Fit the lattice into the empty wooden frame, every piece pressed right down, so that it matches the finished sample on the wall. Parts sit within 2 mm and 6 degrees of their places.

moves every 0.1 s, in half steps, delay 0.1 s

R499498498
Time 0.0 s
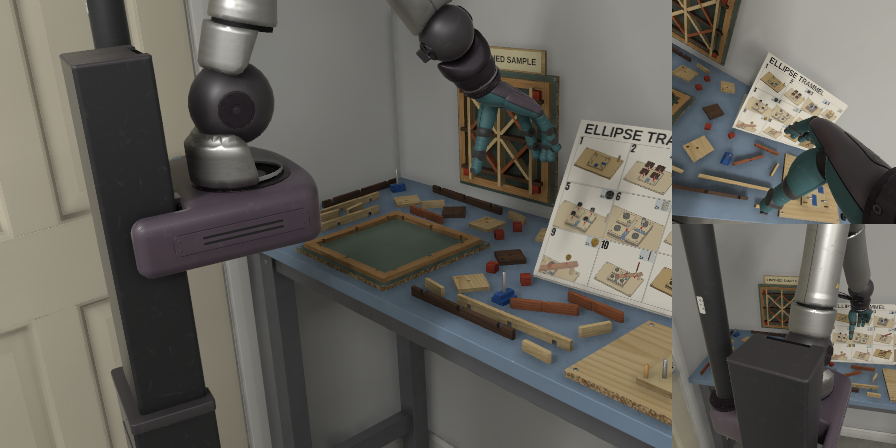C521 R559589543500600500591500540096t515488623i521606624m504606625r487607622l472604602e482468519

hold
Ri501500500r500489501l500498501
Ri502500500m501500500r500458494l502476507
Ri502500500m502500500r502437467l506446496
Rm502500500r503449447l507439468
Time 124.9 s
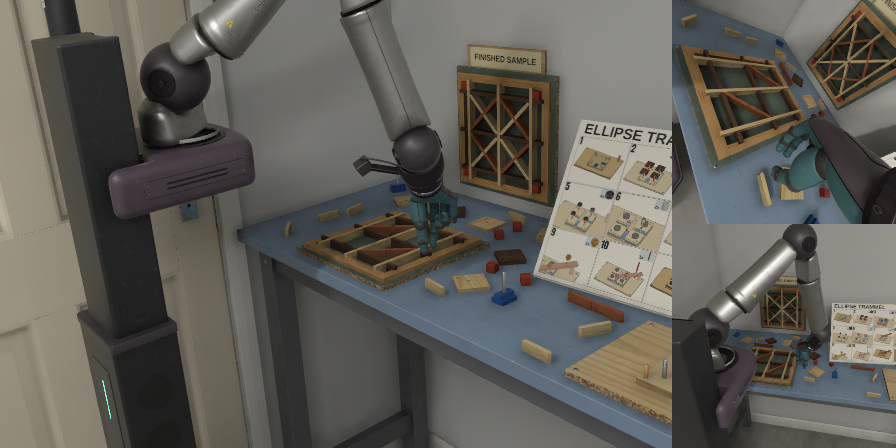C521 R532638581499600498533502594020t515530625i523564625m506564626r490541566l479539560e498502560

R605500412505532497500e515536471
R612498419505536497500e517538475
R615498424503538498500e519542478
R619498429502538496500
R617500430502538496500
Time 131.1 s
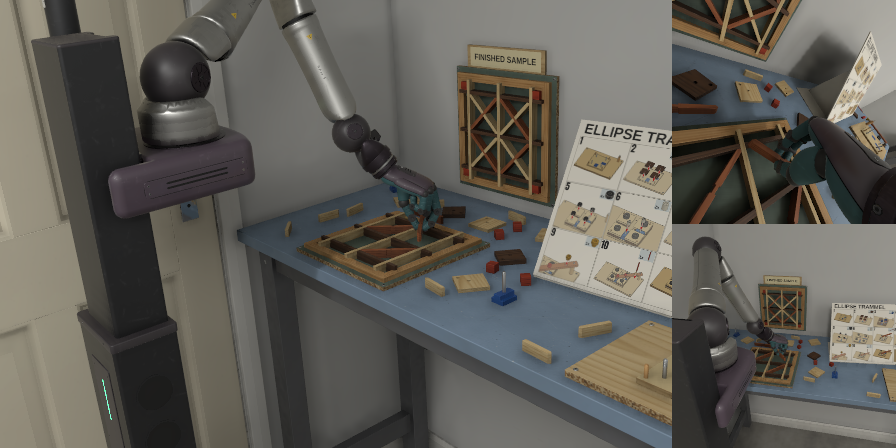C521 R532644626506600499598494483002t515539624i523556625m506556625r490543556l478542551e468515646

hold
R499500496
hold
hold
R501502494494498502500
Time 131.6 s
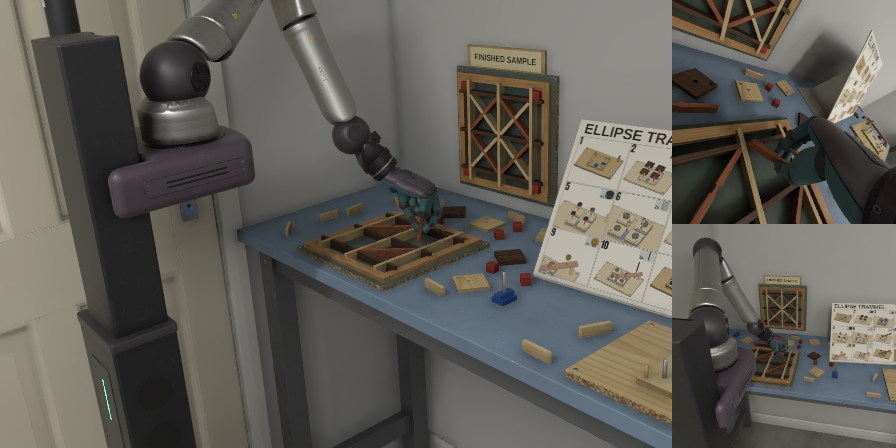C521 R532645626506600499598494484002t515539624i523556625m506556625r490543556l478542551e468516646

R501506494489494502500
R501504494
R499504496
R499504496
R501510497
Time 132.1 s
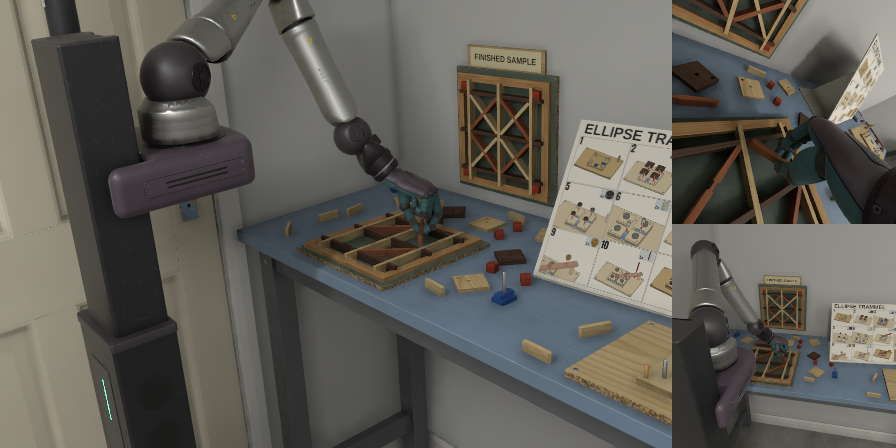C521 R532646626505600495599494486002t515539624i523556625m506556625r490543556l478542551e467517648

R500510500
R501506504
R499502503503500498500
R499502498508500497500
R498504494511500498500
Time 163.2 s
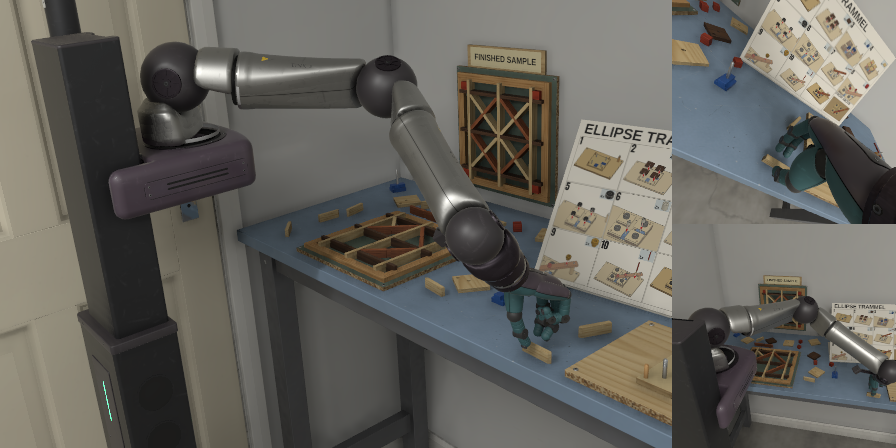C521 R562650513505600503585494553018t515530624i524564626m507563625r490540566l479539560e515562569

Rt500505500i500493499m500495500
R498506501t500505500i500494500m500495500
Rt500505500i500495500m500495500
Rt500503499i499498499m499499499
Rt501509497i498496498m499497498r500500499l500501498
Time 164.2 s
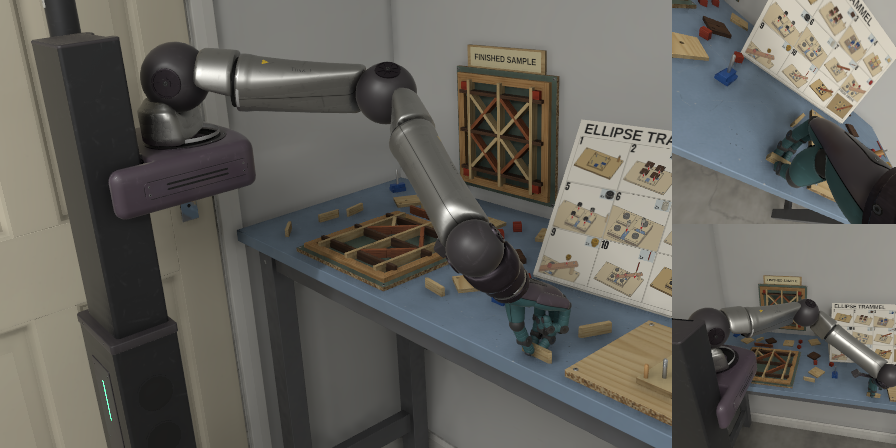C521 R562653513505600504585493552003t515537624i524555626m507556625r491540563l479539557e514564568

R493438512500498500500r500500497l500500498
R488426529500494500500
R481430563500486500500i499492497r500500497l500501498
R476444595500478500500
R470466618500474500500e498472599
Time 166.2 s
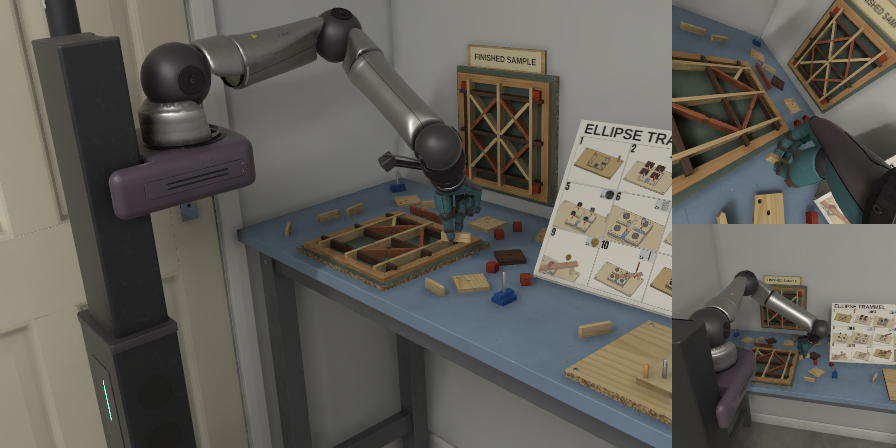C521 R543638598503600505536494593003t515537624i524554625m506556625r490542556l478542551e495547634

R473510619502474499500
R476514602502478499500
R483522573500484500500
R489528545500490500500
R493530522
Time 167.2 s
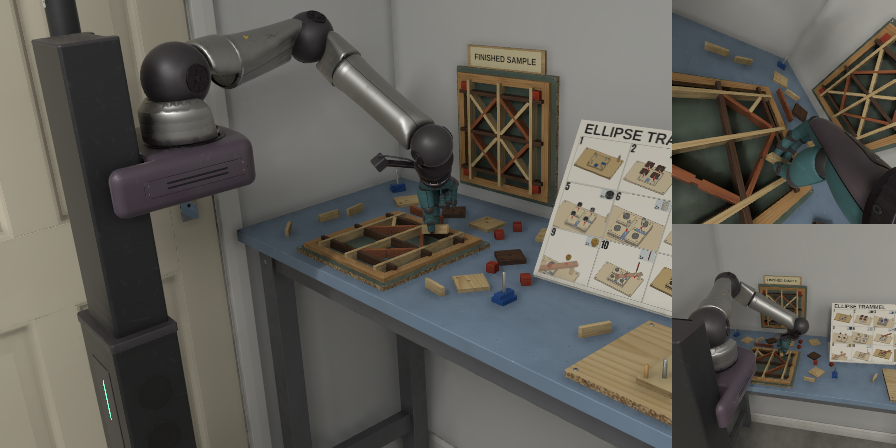C521 R537645625501600506517494598003t515537624i524554625m506556625r490542556l478542551e483549646

hold
hold
hold
R502500496
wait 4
R502500499502502511500
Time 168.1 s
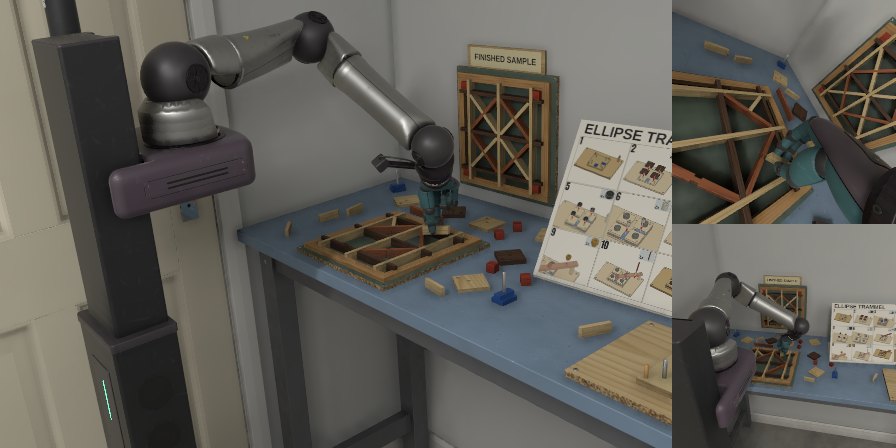C521 R537645625501600506517494598003t515537624i524554625m506556625r490542556l478542551e483549646

R502504499503504519500
R502508499503504519500
R502512499
R503510498
R506506498
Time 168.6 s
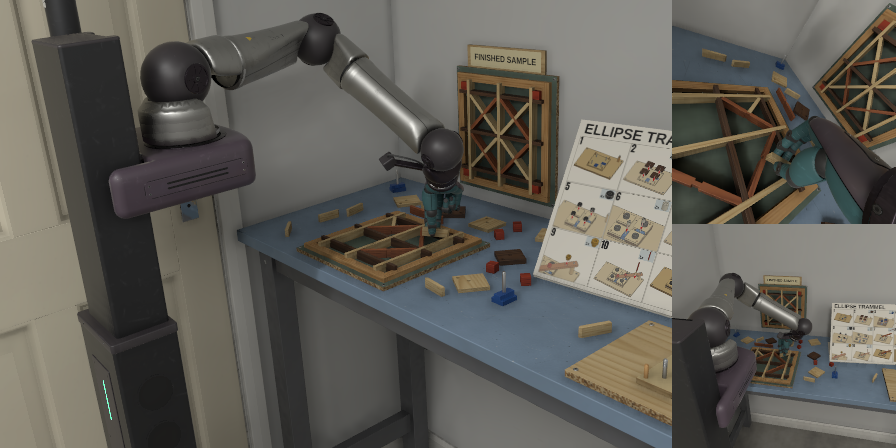C521 R537646625492599507519494598003t515537624i524554625m506556625r490542556l478542551e486550643

R503502498499500491500
R498504497498500482500
R494506499497500478500e475504521
R492506498497500478500t500515495i498491497r500501499
R494506499496500483500
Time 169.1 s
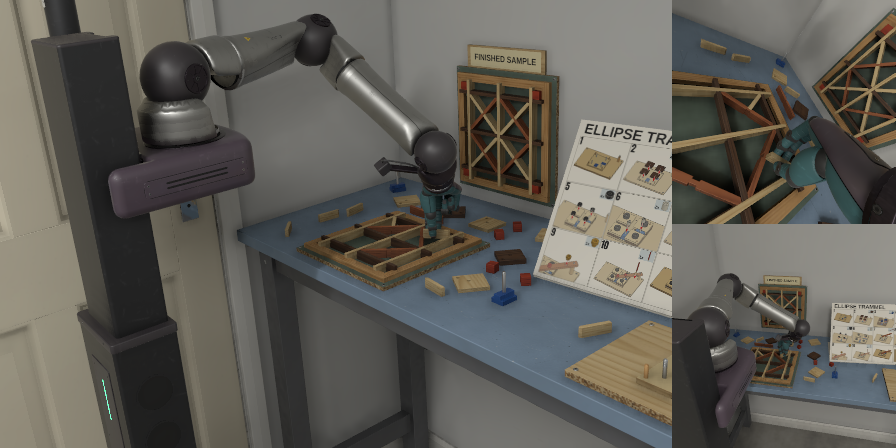C521 R538647625500600506519494598003t515537624i524555625m506556625r490542556l478542551e485550645

hold
hold
hold
R498500497
R498498497t501512496i498494497m500494497
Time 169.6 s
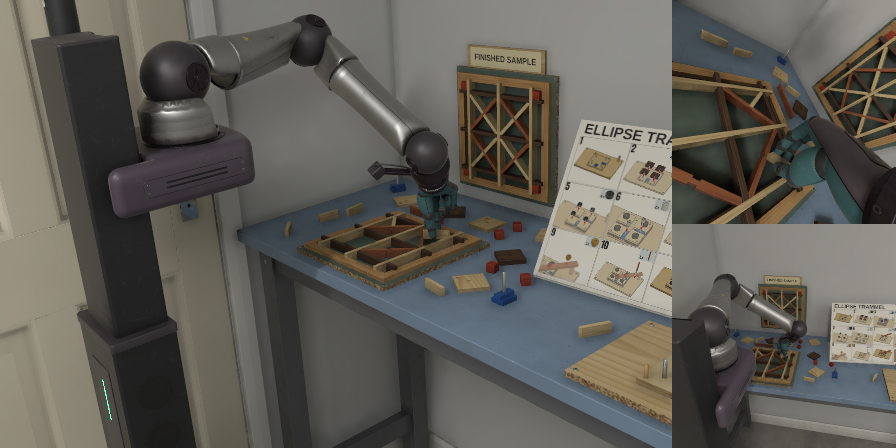C521 R538648625506600505519494598003t515537624i524554626m506555625r490543556l478542550e482550647

Rt500504499i499498499m500498499
Rt500499500i500501500m500501500
Rt500497500i500503500m500503500
Rt500495500i500505500m500505500
Rt500495500i500507500m500506500r500498504l500498504
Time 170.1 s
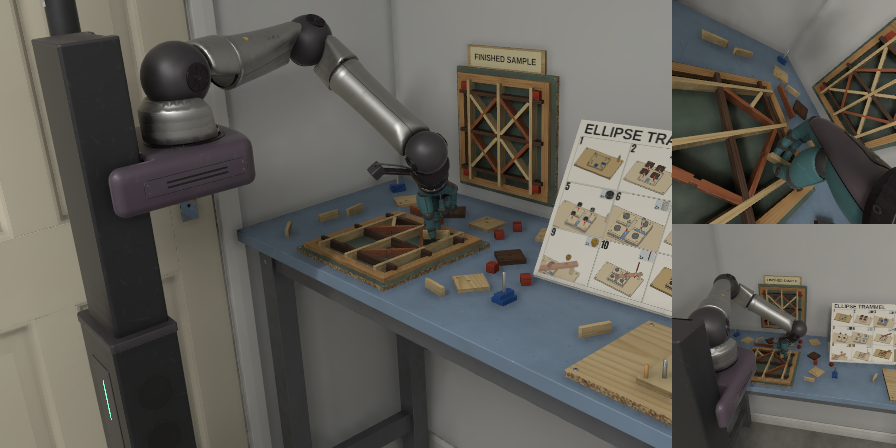C521 R537648625506600505518494598008t515534625i524557625m507558626r490543556l478542550e482550647

Rt500498500i500505500m500504500l500499503
Rm500501500r500498507l501498506
Ri499500500l501499503
Rl500500502
Rr500500502l500500502
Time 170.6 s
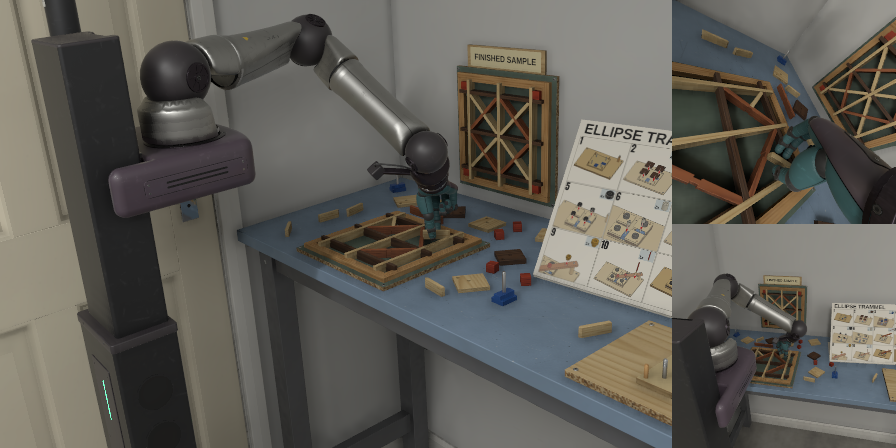C521 R537648625506600505518494598015t515531625i524562625m507562626r490540563l479539556e482550647

Rr500500502
R499496498r500500502
R499484498r500500502l500500502
R498470497
R493464490490498507500
R487470484481496510500
R486486483477496513500
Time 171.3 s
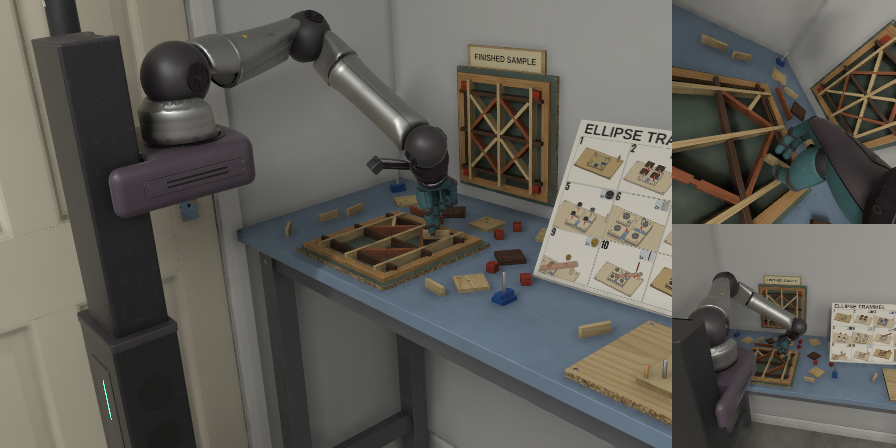C521 R537644625505600504518495598015t515531625i523562625m507562626r490540566l478539559e481548647

R487504484482496509500e483510514
R492514488490498507500e492520505
R496520493e499520503
R498522497
R499522498
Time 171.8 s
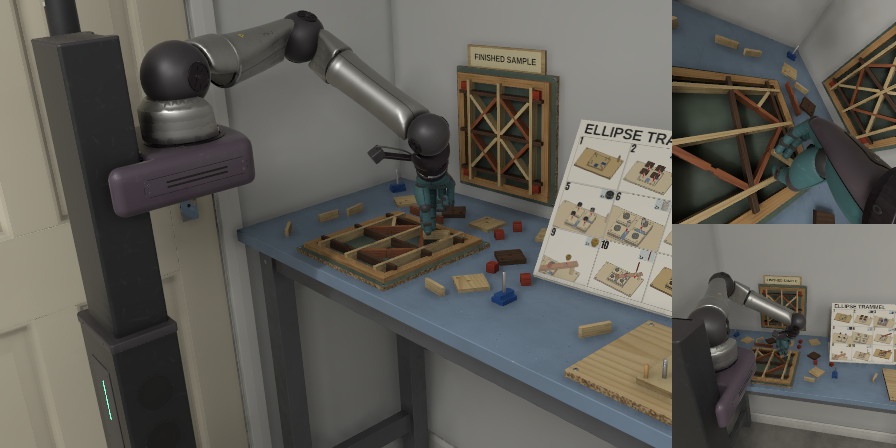C521 R535644622499600493516507598015t515531625i523561625m507562626r490540566l478539559e478549649

R498528497
R499528496i501502501
R499522496
hold
R498514494497500499500
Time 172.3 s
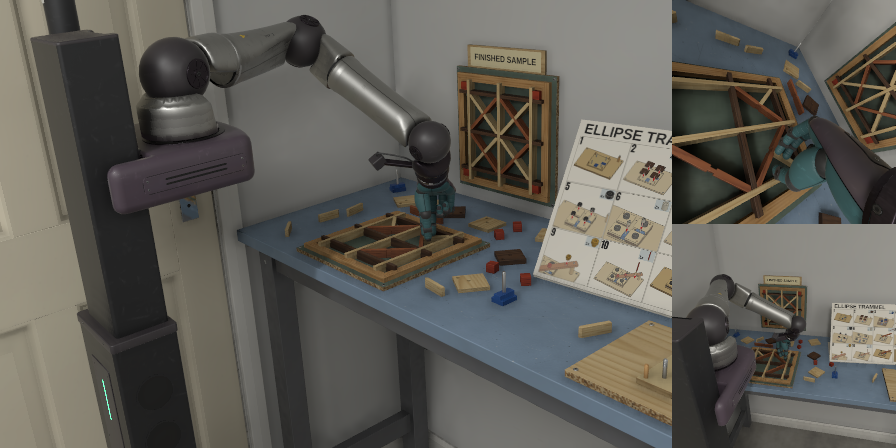C521 R535647622499600493516507598014t515531625i524560625m507561625r490540566l478539559e479551649

hold
Ri501504501m500502501
hold
R498504494i501505502m500503501
R498484494i501505502
R501464509t500498500i501508502m499506501
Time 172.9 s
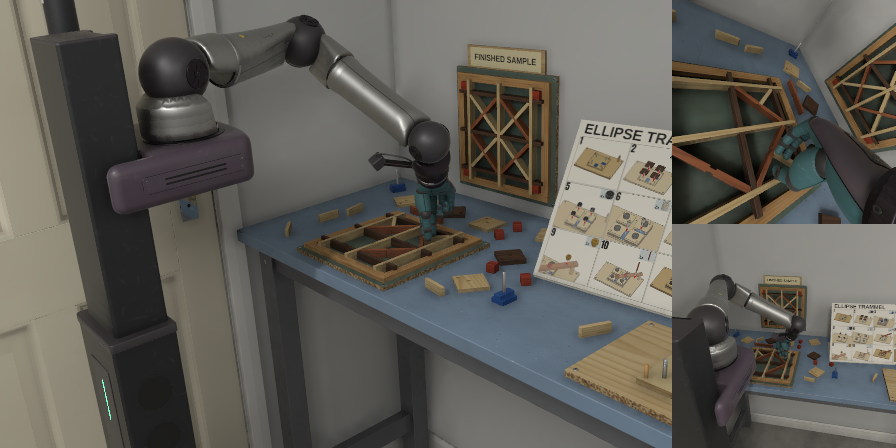C521 R535647622499600493516507598014t515531625i524560625m506561625r490540566l478539559e479551649

R504446536502498499500i500507501m500503500
R508444571504496499500i499501499
R515456603507494500500i499498499m500499500e464474521
R520472625509492499500i500497499m500499500
R524486638509492499500
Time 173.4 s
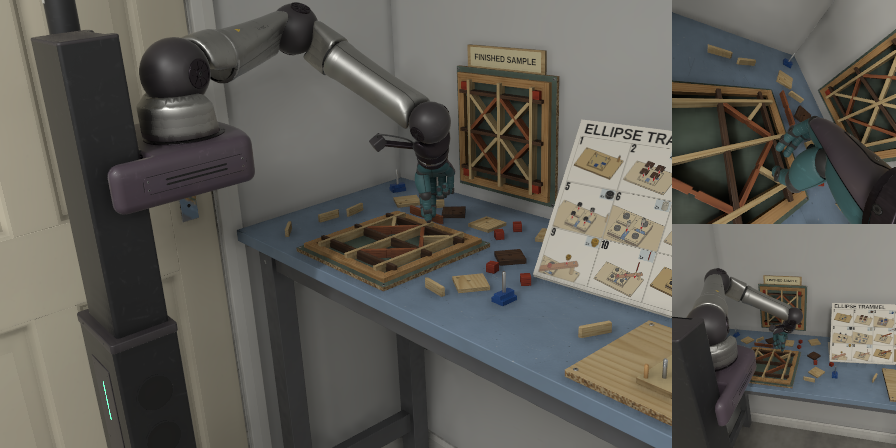C521 R536639631499600494514506599021t515530625i524566626m506565626r490540566l478539559e475544652

R521494642511492498500
R523496640511492498500
R523498640511490498500
R523500640509490499500e493520504
R520508633509492499500
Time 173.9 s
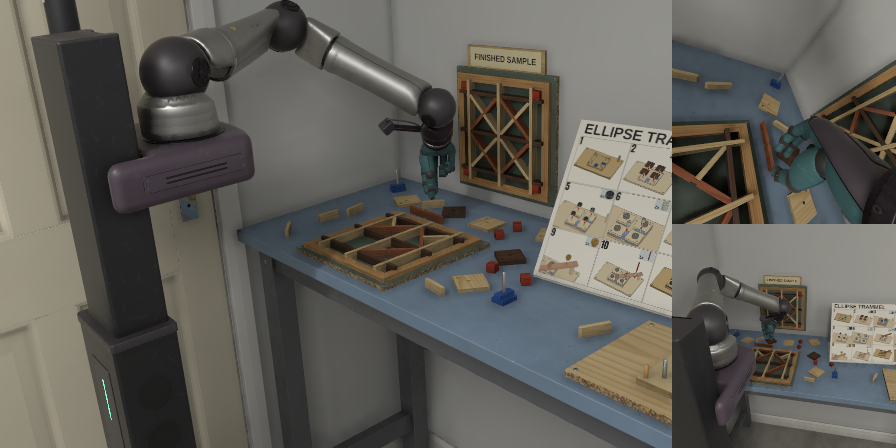C521 R542637661500600501508499600020t515530625i524565625m506564626r490540566l478539559e470543654

R518514618509494499500
R514522591509496499500
R510532558
R505534530504498499500
R502532511
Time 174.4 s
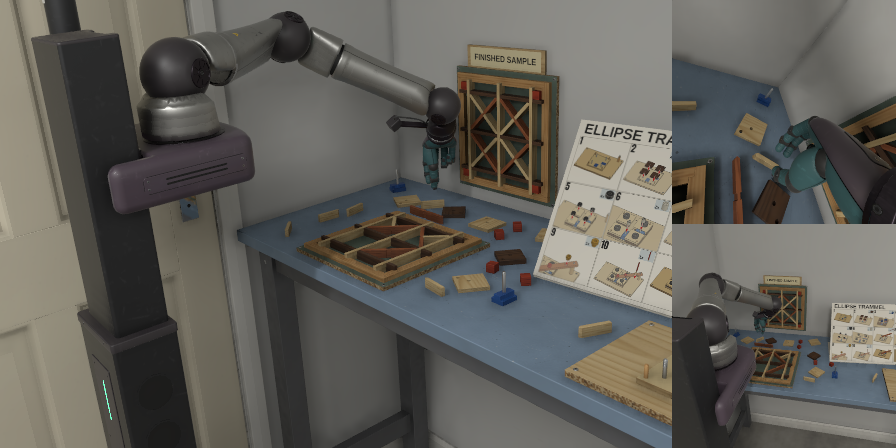C521 R545641685500600506503494600020t515530625i524565625m506564626r490540566l478539559e471549654

R499520503
R499512498
hold
R501500497
hold
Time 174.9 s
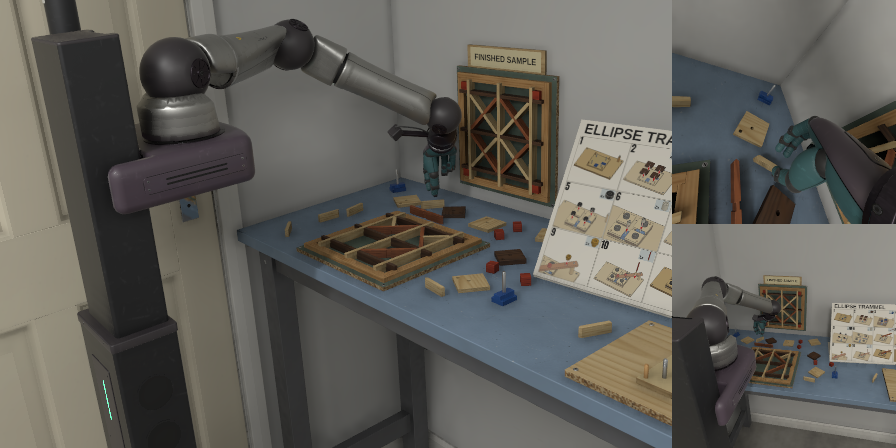C521 R546646687500600506503494600020t515530625i524565625m506564626r490540566l478539559e472553653

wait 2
R501506497
R502514496
R502526496
R502530496499500498500t500505500i500495500m500494500
R499530496e503528498
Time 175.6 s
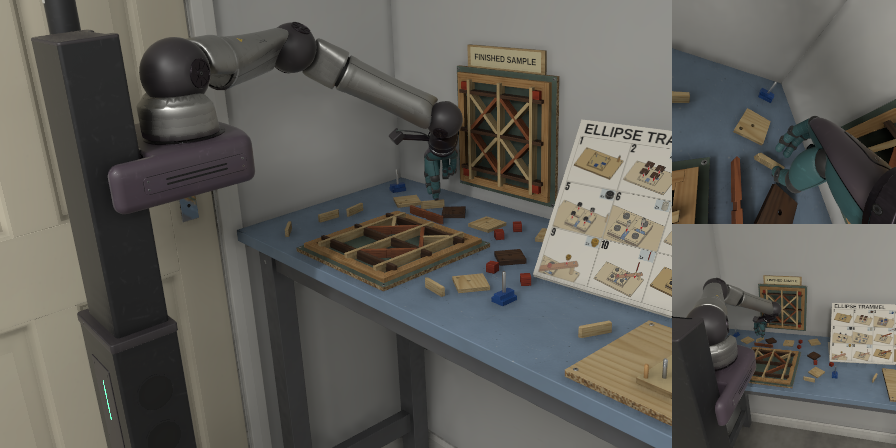C521 R546648686500600506503494600020t515530625i524564625m506564626r490540566l478539559e473554653

R498524497t500505500i500495500m500494500
R499514498t500505500i500494500m500494500
R499506498t500505500i500495500m500494500
Rt500505500i500494500m500494500
Rt500503499i499498500m500498499
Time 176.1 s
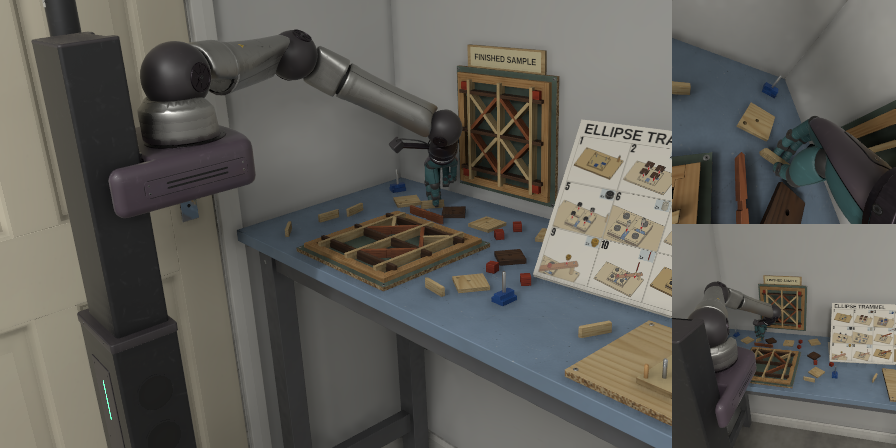C521 R546653686501600506503494600005t515536625i524557626m506556626r490540566l478539559e473558653

Rt501510496i498496498m500495497r500500498l501500499
Rt502516494i498493497m499493495r500500497l501500497
Rt502517493i498492496m499492495
R501494497t502517494m499491496r500500497l501500497
R499478496r500500497l500500498
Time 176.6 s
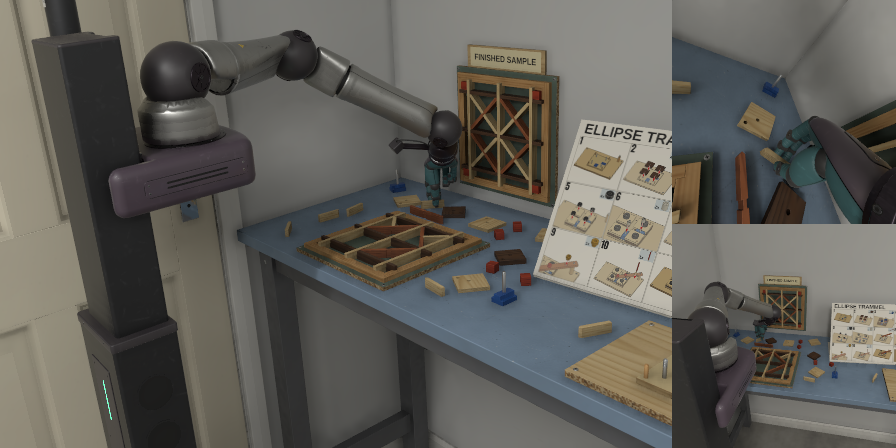C521 R546653686501600506503494600003t515537624i524556625m506555625r490540563l479539557e473558653

R498458494l500500498
R494436480500502500500r500500497l500500498
R486426461
R476432427501506502500r500500497l500501498
R465448396501506502500e479450509
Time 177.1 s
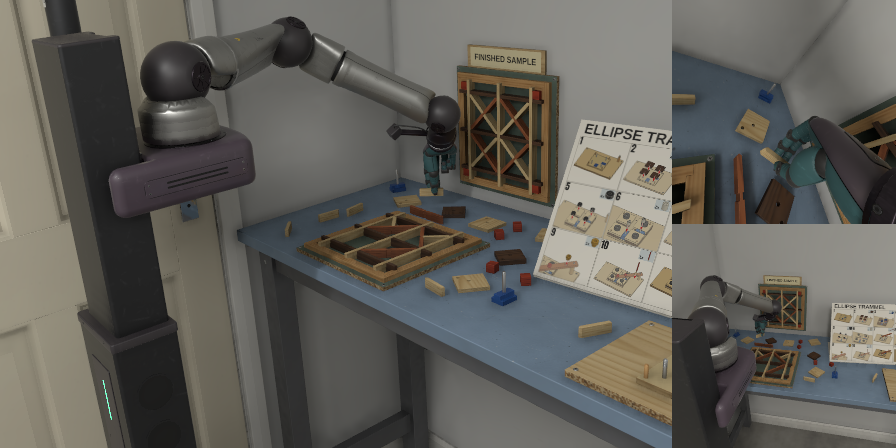C521 R545643683501600506504494600003t515537624i523556625m506555626r491540559l479540554e471551654

R460468373500508500500e484462505
R456482364500508500500r499501499l500501498e488472503
R454492360500508500500e501480497
R453498359498508501500e510488493
R453502359498508501500i499492498r500501499e519496490
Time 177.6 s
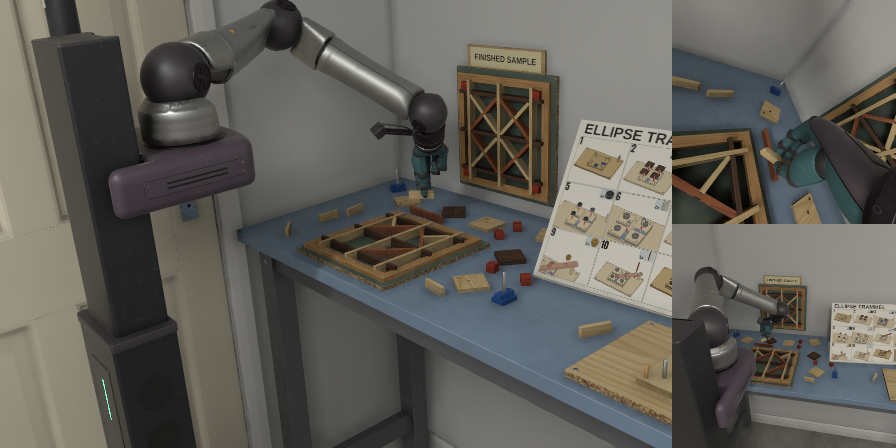C521 R537637657502600506509494599003t515537624i523556625m506555626r490541557l478541551e468543655

R455504362499510503500e526502488
R458508374
R464514390501508502500t501516494r500502499
R473524419
R482530447500504500500
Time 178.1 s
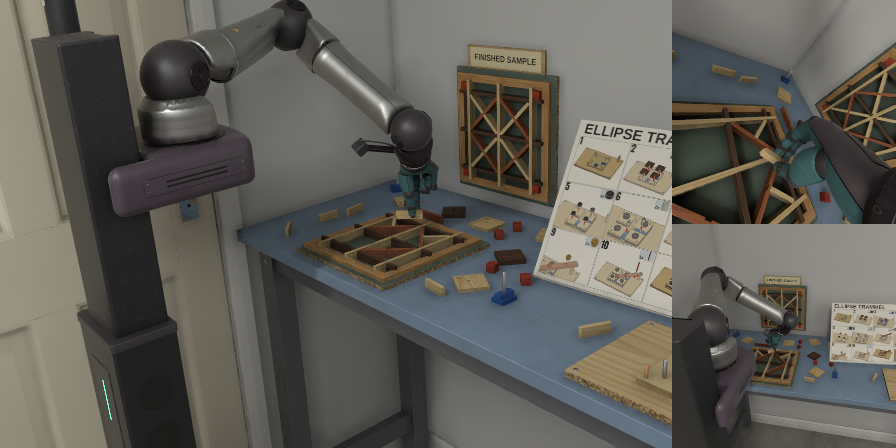C521 R528639631501600506515494599003t515537624i524555626m506555626r490543556l478541551e473543652

R490530473
R496526486
R499516496
hold
hold
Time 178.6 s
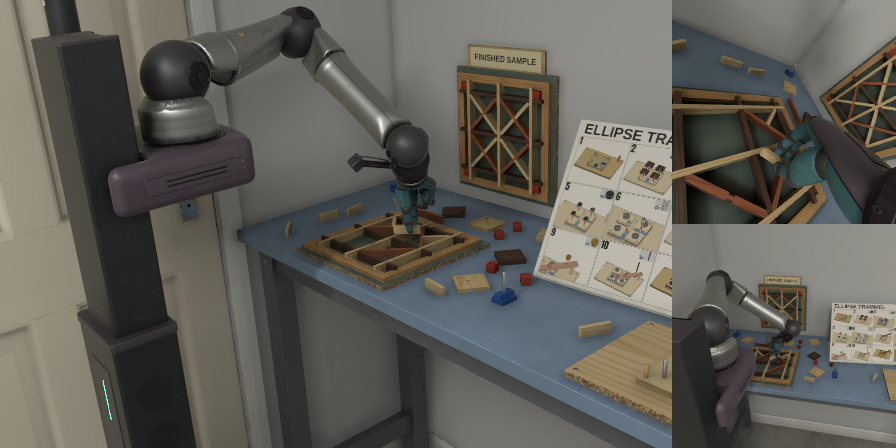C521 R526644627501600506516494598003t515537624i524555626m506555626r490543556l478541551e477547650

hold
R496502498498494489500
R494504499496490479500
R494508499
R496510501e483518511
R494510499499498496500e492514505
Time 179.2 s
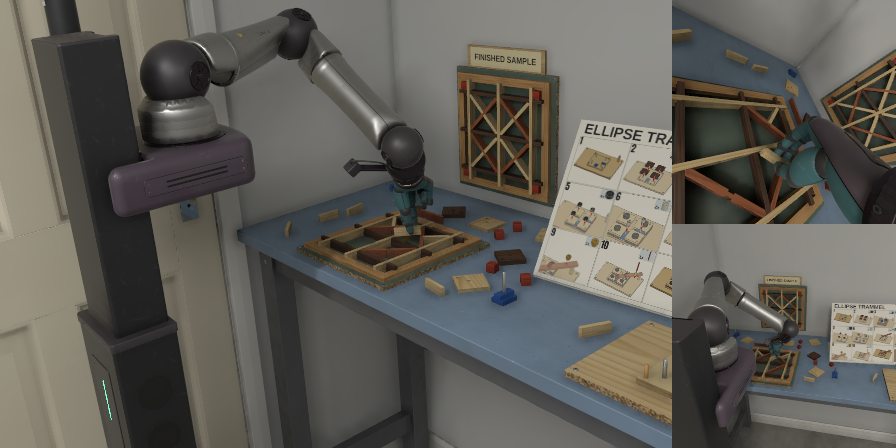C521 R526645627509599505512494599003t515537624i524555626m506555626r490543556l478541551e474547652

R494506499500498500500
R496502498503500508500
R501502497504500517500
R505506497503500522500
R505506497503500522500
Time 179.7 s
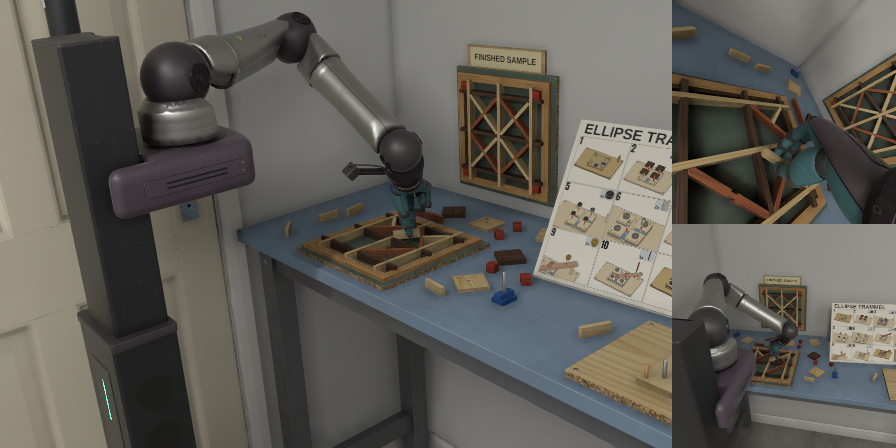C521 R525647627507600505511494599003t514537624i524555626m506555626r490543556l478541551e475549652

R505506497503500515500
R502504496
R501502497
hold
hold
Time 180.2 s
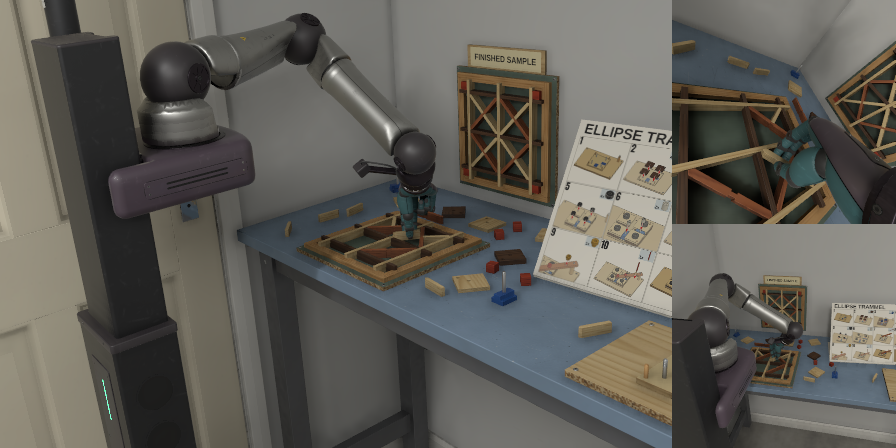C521 R526647627497600507512494599003t514537624i524556626m506555626r490543556l478541551e479550649

hold
R499498498t501512497i499494498m499493497
Rt500504499i500498499m500498499
Rt500499500i500501500m500501500
Rt500497500i500503500m500503500
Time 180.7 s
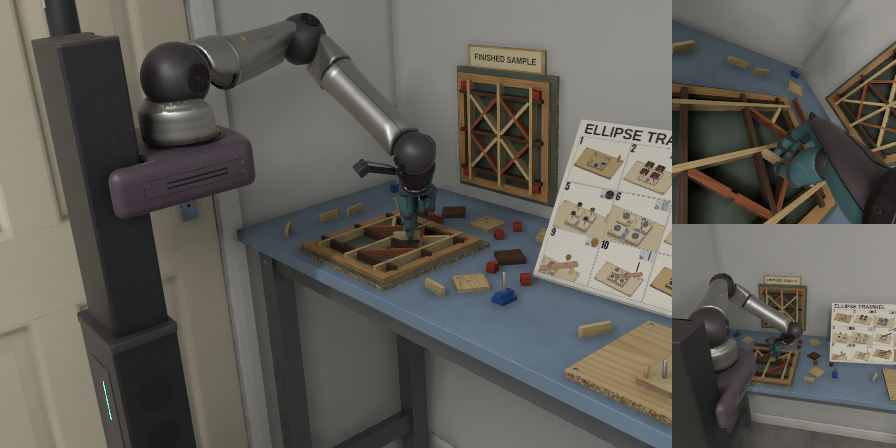C521 R526647627497600507512494599004t514537625i524556626m506555626r490543556l478541551e479550649

Rt500496500i500505500m500505500
Rt500495499i499506499m500507499r500498504l500500503
Rt501498500i499504500m500505500l500499503
Rm500502500r500498507l501498506
Rr500500504l500499504
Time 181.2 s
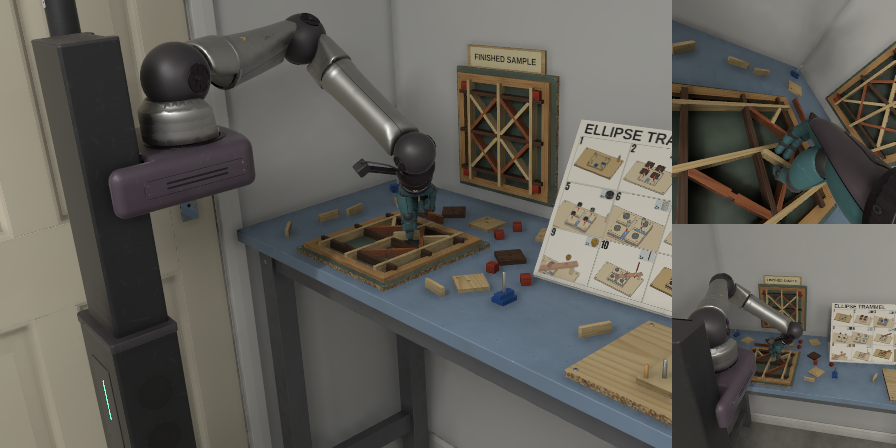C521 R526647627497600507512494599016t514531624i524562625m506562625r490542559l478541553e479550649

Ri500499500r500500504l500500503
Rl500500502
Rr500500502
R498496497
R498484497r500499501l500500501
R499470496497500499500r500499501
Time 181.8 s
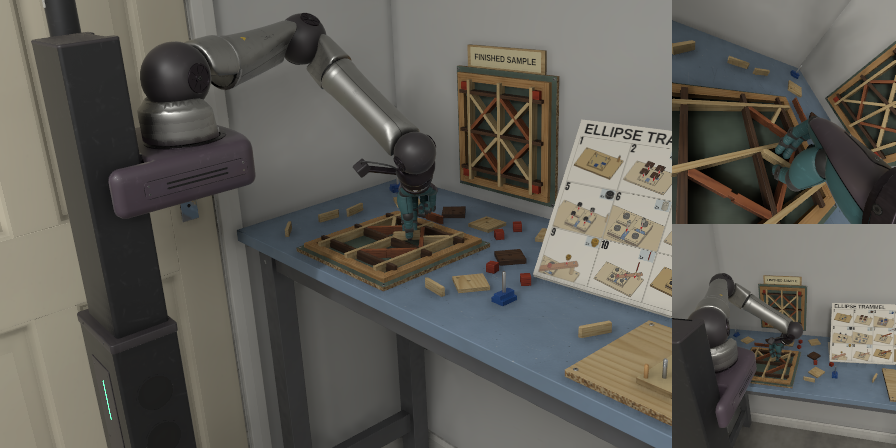C521 R526647627497600507512494599015t515532625i523562626m506562626r490541565l478540558e479550649

R502464489487504499500r500499501
R504472481477506498500
R506488480474508498500l501499501
R505504482479506497500
R504516488e487520509
